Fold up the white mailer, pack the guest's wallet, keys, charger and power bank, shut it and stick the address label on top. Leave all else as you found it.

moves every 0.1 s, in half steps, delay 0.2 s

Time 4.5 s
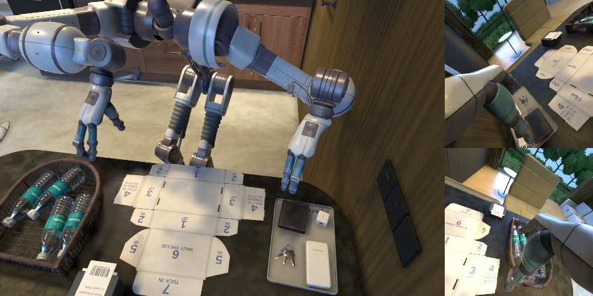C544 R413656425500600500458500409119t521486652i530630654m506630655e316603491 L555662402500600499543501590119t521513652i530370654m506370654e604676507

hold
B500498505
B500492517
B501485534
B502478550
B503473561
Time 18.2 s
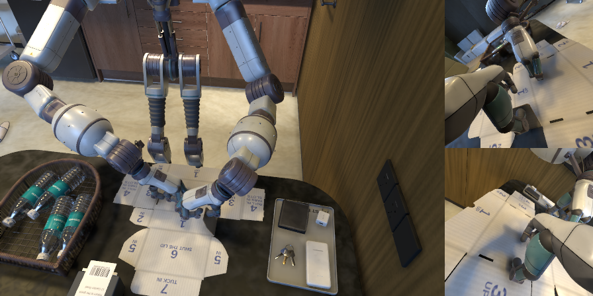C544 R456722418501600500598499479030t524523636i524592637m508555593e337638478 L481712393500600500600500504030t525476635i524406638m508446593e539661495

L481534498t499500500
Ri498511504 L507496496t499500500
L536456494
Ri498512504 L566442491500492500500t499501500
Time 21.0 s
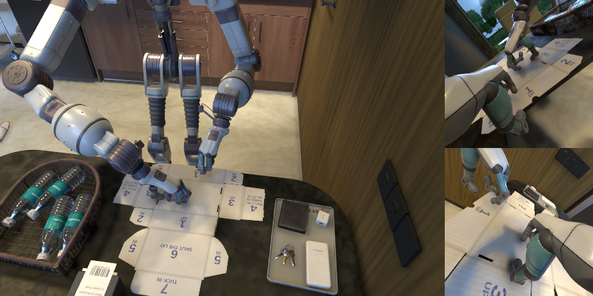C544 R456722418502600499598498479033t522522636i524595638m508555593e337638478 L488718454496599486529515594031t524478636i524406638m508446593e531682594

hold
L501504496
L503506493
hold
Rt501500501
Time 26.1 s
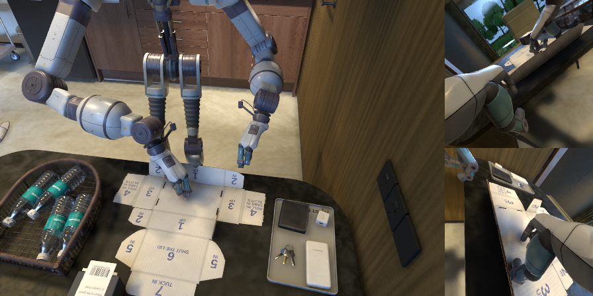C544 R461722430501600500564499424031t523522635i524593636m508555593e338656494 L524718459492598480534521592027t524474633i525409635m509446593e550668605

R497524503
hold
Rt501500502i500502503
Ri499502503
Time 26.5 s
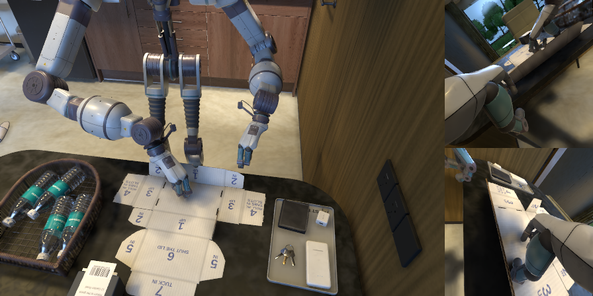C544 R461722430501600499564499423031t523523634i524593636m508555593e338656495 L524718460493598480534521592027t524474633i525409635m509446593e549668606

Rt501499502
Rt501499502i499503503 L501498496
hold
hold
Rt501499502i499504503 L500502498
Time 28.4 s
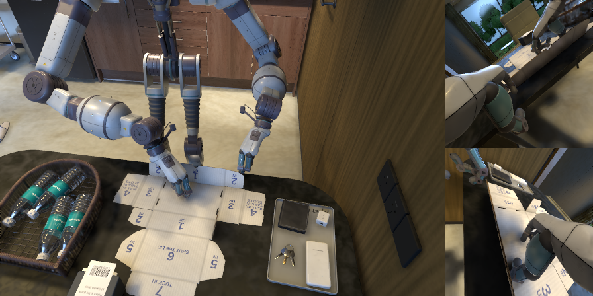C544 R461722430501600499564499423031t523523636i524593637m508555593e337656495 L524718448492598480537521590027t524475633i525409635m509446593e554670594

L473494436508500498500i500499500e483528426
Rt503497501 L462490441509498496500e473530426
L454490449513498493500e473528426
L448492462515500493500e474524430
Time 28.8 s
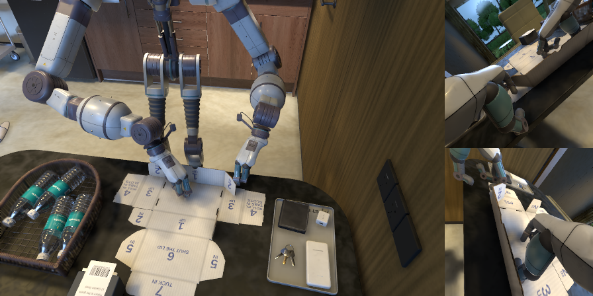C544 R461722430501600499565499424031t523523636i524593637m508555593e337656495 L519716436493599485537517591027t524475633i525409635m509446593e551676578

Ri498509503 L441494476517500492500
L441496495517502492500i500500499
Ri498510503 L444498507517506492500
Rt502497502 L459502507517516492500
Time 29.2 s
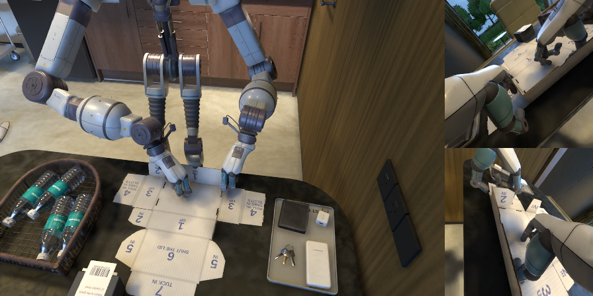C544 R461722430501600499565498424031t524523635i524593637m508555593e337656495 L507714431499600496538504592027t524475633i525409635m509446593e546680565

L476502501515526493500
Rt502496502i498510503 L487502497515532493500
L488502494515534493500i500500501
L488500494514534491500
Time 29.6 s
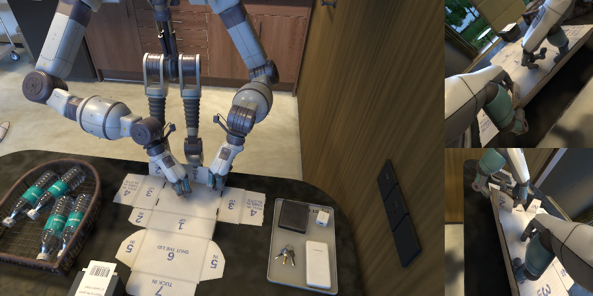C544 R461722430501600499565498424031t524523635i524593637m508555593e337656495 L501714433506600507555490583027t524475633i525409634m509446593e550678555

Rt501496502 L489500496512536491500
L489500498511536493500
L491500498509536494500
Rt501495502i498510504 L491500498508536492500
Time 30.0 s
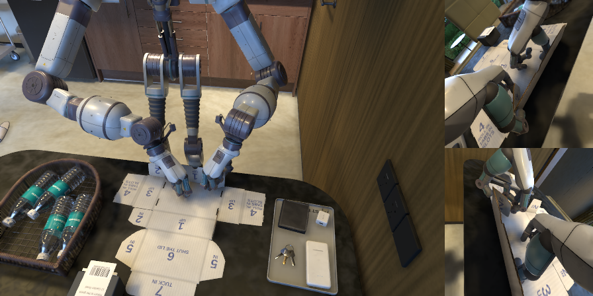C544 R461722430501600499565498424031t523523636i524594637m508555593e337656495 L499714433514598512571481568028t524476634i525409635m509446593e555673544

Ri498511504 L491500498508536490500e504486456
Rt501495502 L492500500508536490500t499498499
L490500502506532492500t499498498
Rt501495501 L496500499502508498500
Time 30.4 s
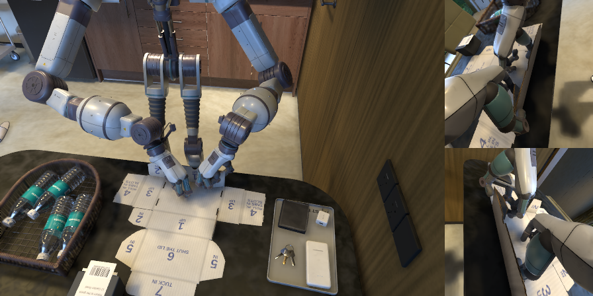C544 R461722430501600499565498424031t523523636i524594637m508555593e337656494 L498714434524596512585473546028t525476634i525409635m509446593e557670535

L501500494499482504500t498498498
L505500493496468509500t498498498
L506500492494464510500t498498499
Rt501495501 L509500494494464510500t498498499i500500499
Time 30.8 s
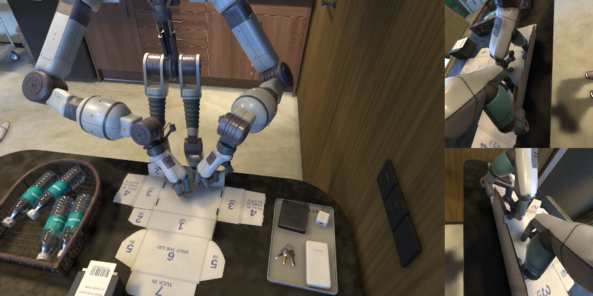C544 R461722430501600499565498424031t522523636i524594637m508555593e337656495 L498714434522597513582475551027t525475633i525409635m509446593e557670537

L511500493492464510500
L513502495490464509500
Rt501495500 L514502497490466509500e479522552
L514502499490466509500t499500500
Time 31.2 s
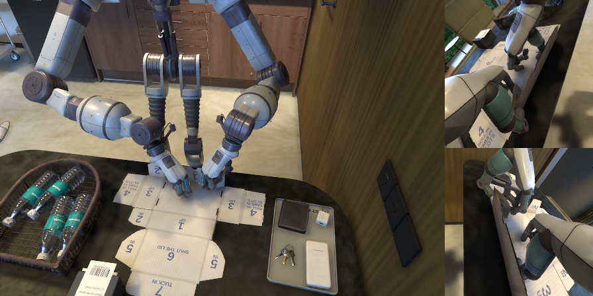C544 R461722430502600499565498424031t522523636i524594637m508555593e337656495 L499714433511599511567484573026t524474632i525409635m509446593e555674546

L516502498490466509500
Rt501497500 L537502492488472509500t499500501
L562502486485478507500t499502501i500499501
Rt501498500 L583502477483486508500t499504504i499497503
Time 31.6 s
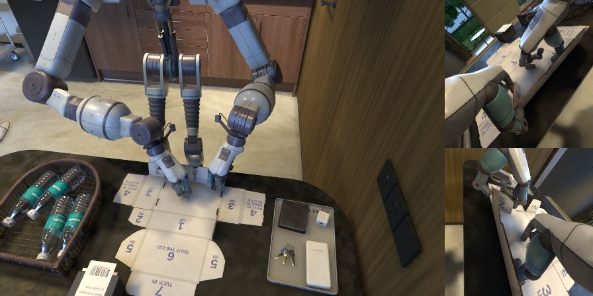C544 R461722431502600498564497424034t523521635i524595637m508555593e337657495 L505713432501600503547496588026t523474633i525409634m509446593e550678557

Rt501499500 L594504471483494508500t500504503e525484529
Rt501500499 L601502465485498507500t501502502e532480515
L603504464487500507500e536476506
L585522468489500505500e525484503
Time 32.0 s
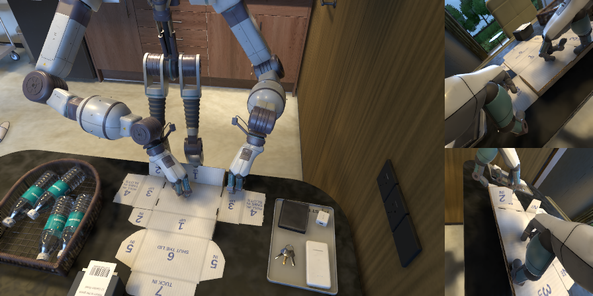C544 R461722431502600498564497423034t524520634i524595637m508555593e337657495 L525713426496600492542509590032t523478636i524406637m509446593e555674563

L560538476490500502500e511492502
Rt500501502i498509504 L530536487e500500502
Rt500502501 L511516493e498500500
Rt500502501 L502504498500500500500e498502500
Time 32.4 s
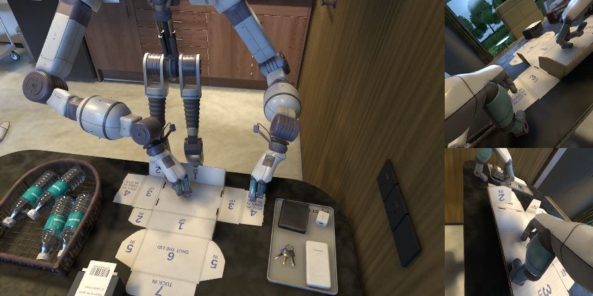C544 R461722430502600498564497423034t524521634i524595637m508555593e337657496 L536718422494599487542515589032t524478636i524406637m509446593e559672563

Rt500501501
hold
Rt500500502
Ri498508504
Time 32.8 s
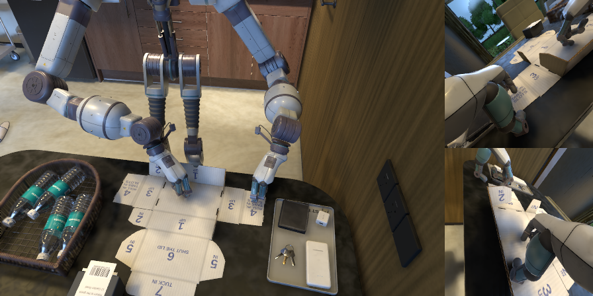C544 R461722431502600498564497423032t524523635i524595637m508555593e337657495 L536718422494599487542515589032t524478636i524406637m509446593e559672564

L500506498
Ri499507504
hold
Rt501499501 L501504496
hold
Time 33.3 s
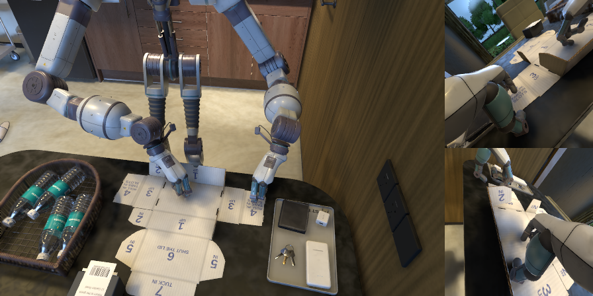C544 R461722431502600498564498423032t524523636i524595638m508555593e337657495 L536719422494599487542515589032t524478636i524406637m509446593e559672564

hold
Ri499507503 L502510498
L501518496
L501522496
L501520494
L499514488
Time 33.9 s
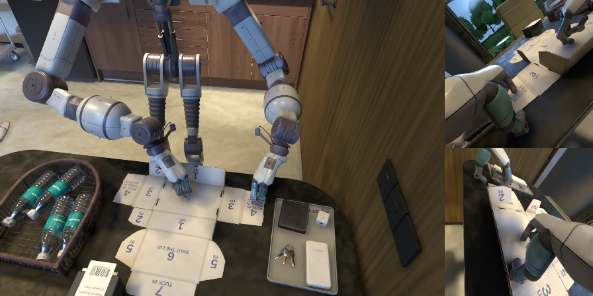C544 R461722431502600498564498423032t524522636i524595638m508555593e337657495 L536721422494599487542515589032t524478636i524406637m509446593e558673563

Ri499506503 L497514478
L496512472
Rt501498502 L496510472t499501501
L495506479497502503500
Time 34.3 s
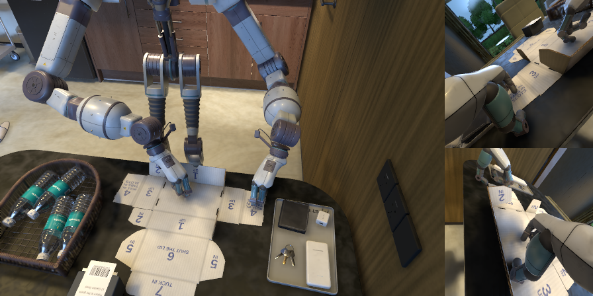C544 R461722431502600498564498423032t524523636i524595638m508555593e337657495 L535722419494599487542514589032t524478635i524406637m509446593e558673560

Ri499505503 L496498482493504504500
Ri499504503 L497488486491504504500t498497500
Ri499504503 L495478489489506507500
Rt500497501i499503502 L492466492487508507500t498494498
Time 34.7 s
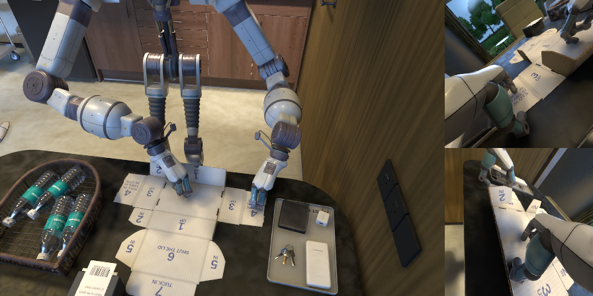C544 R462722431502600498564498423031t524524636i524596638m508555593e337657495 L535720417493599486544516589035t525481637i524406637m509446593e558673559

Rt500496501 L490458494487510507500t498493497
L485452495486512509500t498492496e505496511
Ri499502502 L477446497484512510500t499491495
L467438499484512512500
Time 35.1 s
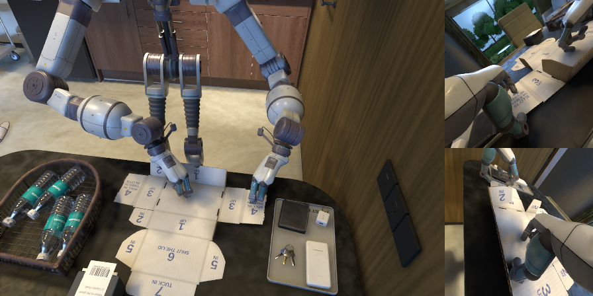C544 R462722430502600498564498423032t524523636i524596638m508555593e338657495 L534713417488597478548525584036t523482638i524406637m509446593e560671562

Rt500496502i500501503 L457434501486514511500t501491494
Ri500500503 L443432503488514511500t501492495
Ri500499502 L439440504490516509500
Rt500496501i500498502 L477490499493512506500t499494497
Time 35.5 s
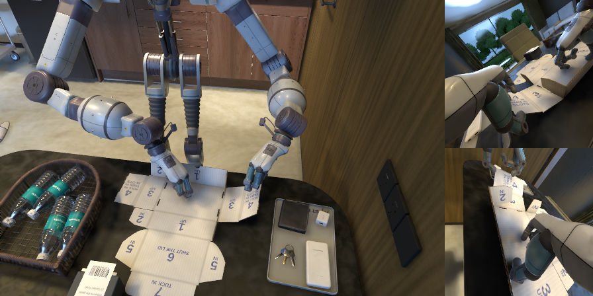C544 R462722430502600498564498423033t524523636i523597638m508555593e338657495 L527699419479593470554536576032t525478635i524406637m509446593e562670565

L527542492495508505500t497495498e492506502
Ri500497501 L550574495497506505500t497497499e488510503
Rt499496501i500497501 L550576503498506502500t498499501e488508503
Ri500497501 L535580517502508500500t499501501
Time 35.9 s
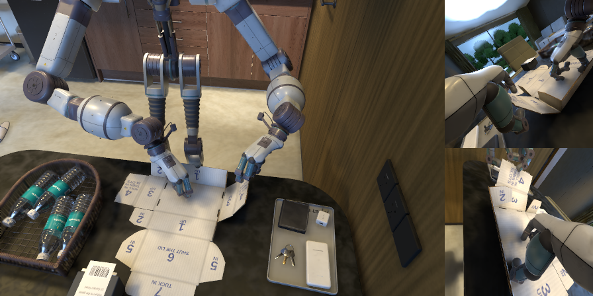C544 R462722430502600498564497423033t524522636i524597638m508555593e338657495 L526699419474591467558542570027t524473632i524406637m509446593e561670565

Ri500496501 L519576520502508498500t500503502
L504562509502508498500t501504503
L498538490502508500500t501504502
Rt499498502i500495501 L492516467502510500500
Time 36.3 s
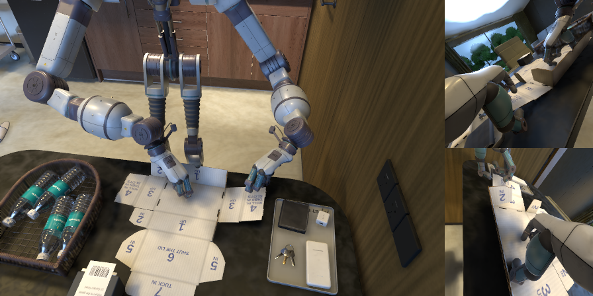C544 R462722430502600499564498423034t524521635i524596638m508555593e338657495 L532716423472591469562542567028t522474634i524406637m509446593e558672566

L489504453502510498500
Ri500494501 L490494455500508500500
Rt499498501 L491476467500506500500
L491444486500506500500
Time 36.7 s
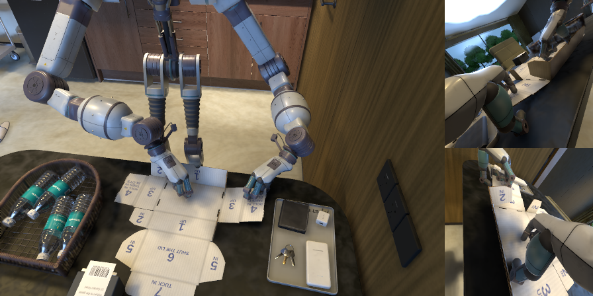C544 R462722430502600499564498423033t524522636i524596638m508555593e338657495 L530718417470591472566541563032t524478635i524406637m509446593e558672555

Rt499499501i500494500 L487416499502508498500
L468408505505510493500
L444416507510510490500
Rt499499501 L425430511515510484500
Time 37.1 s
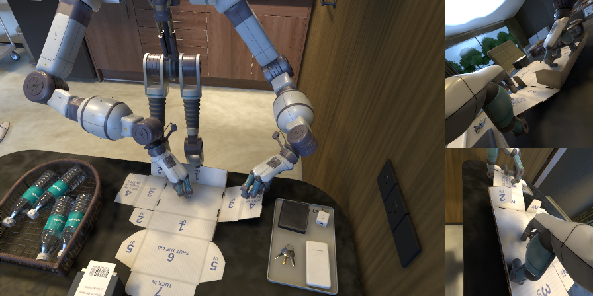C544 R462722430502600499564498423032t524522635i524594637m508555593e338657495 L528705414470592474570540559032t523478635i524406637m509446593e564668552

L413442514516508480500
Ri500497501 L403458516517506478500
L399472515516502480500e492498446
Rt499500501 L401488516514502482500t501500501e476510450
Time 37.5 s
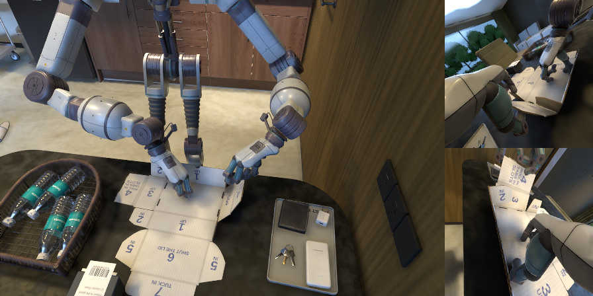C544 R462722430501600499564498423032t524522635i524593637m508555593e338657495 L512691417481597485578524558032t523478636i524406637m509446593e570661544

L417500515513500485500
L482500500
Rt498500501i500498502 L551500489t501499500
L588504482
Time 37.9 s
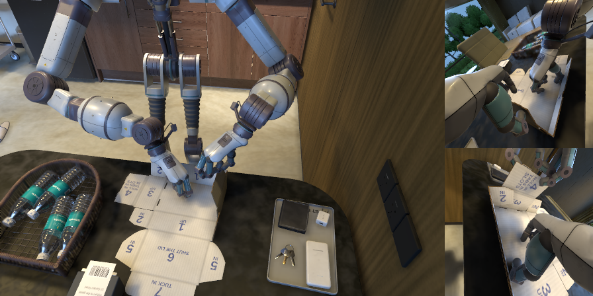C544 R462722430502600499564498423032t524522635i524593637m508555593e338657495 L494689421494600495580508560032t524478636i524406637m509446593e566662536

L587508478502502500500t501499499
L558496468505506495500
L530478460508510488500t500500499
Ri499499502 L510482471506508490500t499500500
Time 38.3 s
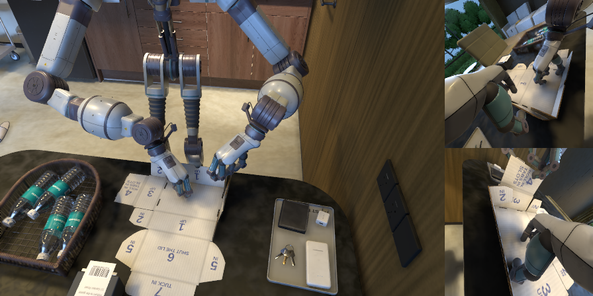C544 R462722430501600499564498423031t524522635i524593637m508555593e338657495 L510689418495600496581507559031t524477636i524406637m509446593e572657535

hold
hold
Ri499500502
hold
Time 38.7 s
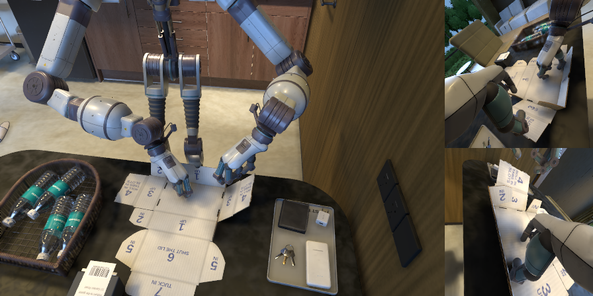C544 R462722430502600499564498423031t524523635i524593637m508555593e338657495 L513686414499600499583501555031t524477636i524406637m509446593e573654529

hold
Lt500501501i500499502
Ri499501502 Lt501506508i499492510
Lt501519516i498479516
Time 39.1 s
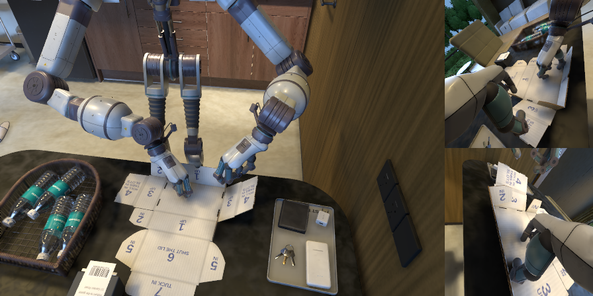C544 R462722430502600499564498423031t524523635i524593637m508555593e338657495 L513686414499600499583501555032t524478636i524405638m509446593e573654529

Lt501529515i498471512
Lt498528507i499477504
Lt498516501
Ri499501502 Lt497507498i500496499
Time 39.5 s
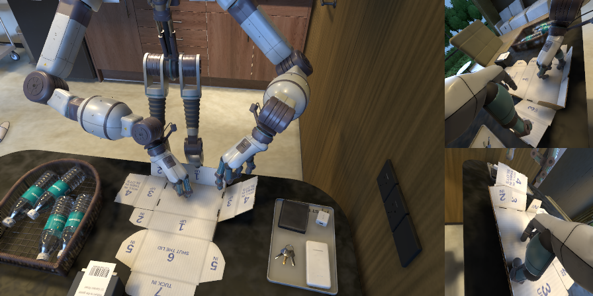C544 R462722430502600499564498423031t524523635i524593637m508555593e338657495 L513686414499600499583501555076t524507653i521374654m509446593e573654529

hold
Ri499502502 Lt499501500
R492518502t499495505i498506508 L479502505t500493502i501503501
R492504502t496496505i498506509 L440504518t500490502i500507502
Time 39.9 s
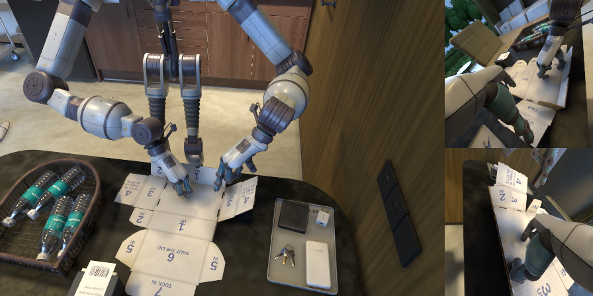C544 R462722430502600499564498423031t524523635i524593637m508555593e338657495 L513686414499600499583501555085t521514652i521370653m509446593e573654529

R487482497503498503500t498499499i499503503e489480486 L412508528502500498500t500487501i500509502e471528498
R478460484502494502500t500502497i499503501 L402510530t500490500i500510501e465532498
R463450465500484498500t503507497i501495497m500500498 L412526528i500510500e466532502
R441464450497476497500t503510498i502490497m500499496 L430554526i500510499e466532512
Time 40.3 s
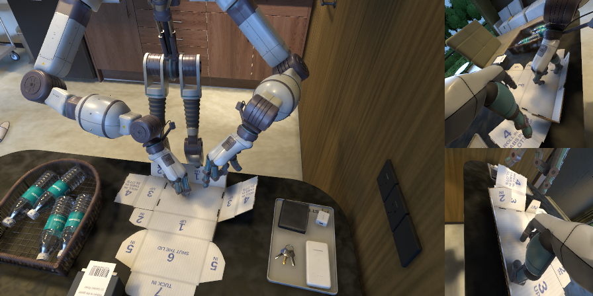C544 R460717429501600499566499424034t521521637i523596642m508555593e335653493 L497687419500600500583500556067t521500655i521381655m509446593e568659529

R427486441497470495500t501499500i500500498m500499500 L453582521t500513498i500510500e468534520
R421488434496468493500t500497501i499503500m500500502 L479592509t500494501i500510501m500500499e473528525
R419494434498468492500t500500501i500500499m500500499 L493598504t500498499i500502500m499500500
R421492432496468493500t500498500i500501498m500501501 L500586500t500492499i500501500m500500501
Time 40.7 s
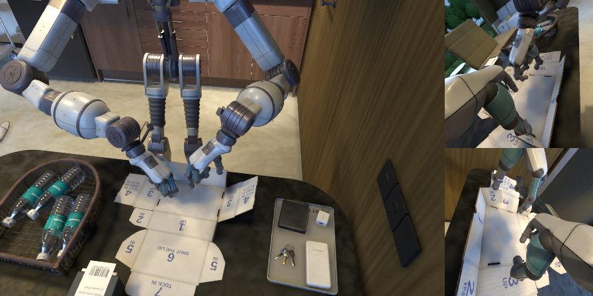C544 R444711416505600496581493442029t524524636i524593640m508554592e323640488 L486704422500600500583499555059t521500655i522395655m509446593e561666532

R423496433496468491500t500500499i500499499m500500501 L501570504t500495499m500500501
R429506438496472493500t500497499i500502498 L500552502t500496500
R444524453499480494500 L500538502500500500500t500495500
R472546478499488496500 L502534502t500492500i500508500m500500499
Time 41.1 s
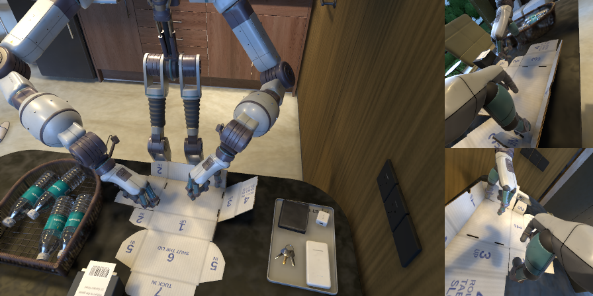C544 R431711403511599495590488459029t524524636i524593639m508554593e317628484 L486716422500600500583500555053t521494653i522395655m508446593e558669535

R491548496i500501500 L503532503t501480499i502519498m500501496
R500530498 L503534503t500485500i501514500
Lt501489500i501509500m500500496
Li501503500m500500496
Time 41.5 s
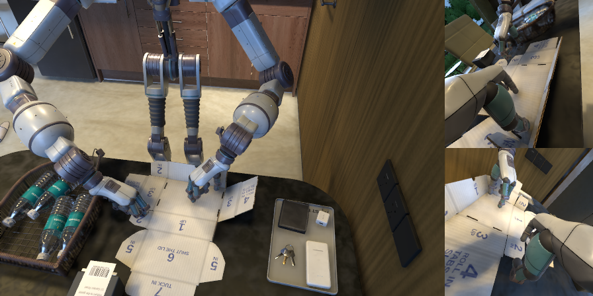C544 R427718401513599495592486464031t524523635i524594637m508554593e320632486 L486717422500600499583501555047t521490653i521399654m508446590e558669535

Lt500495500i500501500m500500496
Lt500496500i500500501m500500496
Lt500498500i500499500
R502500491 Lt500499500i500498500m500499499
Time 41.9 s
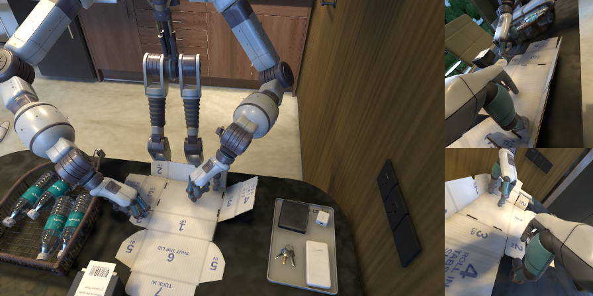C544 R427718401513599495592486464031t524523635i524594637m508554593e320632486 L486717422500600500583501555046t521488653i521399654m508446585e558669535

Lm500500502
Li500498501m500500503
Lt500500501m500500504
hold
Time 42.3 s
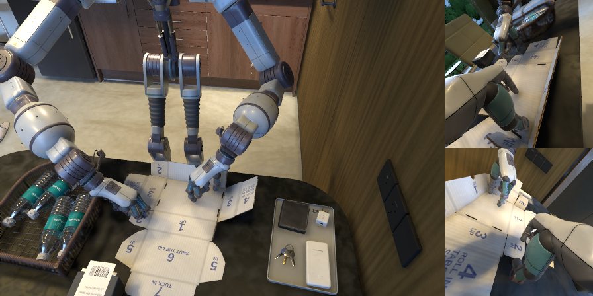C544 R427718400513599495592486464031t524523635i524594637m508554593e320632485 L486717422500600500583501555046t521489653i521398654m508446587e558669535

Li500497500m500500502
R501508494 Lm500500502
R499516494
R499520496
R501520496 Lm500500501
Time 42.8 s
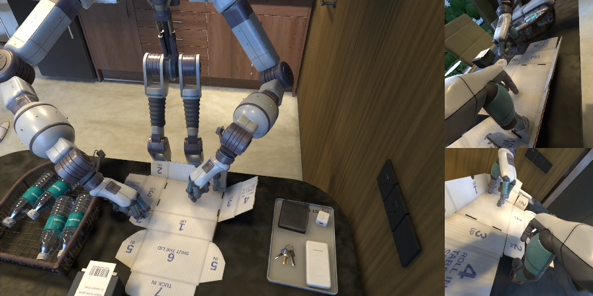C544 R427719400513599495592486464031t524523635i524594637m508554593e321633485 L486717422500600500583500555046t521488653i521398654m508446590e558669535

R507514494
R515508493
R521502491
R521502491
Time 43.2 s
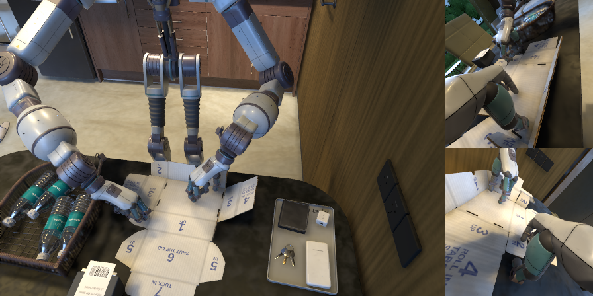C544 R428722400513599495592486464031t524523635i524594637m508554593e322635485 L486717422500600500583500555046t521488653i521398654m508446591e558669535

R515492493
R507478494
R509466494t500501500
R515462493e497476486
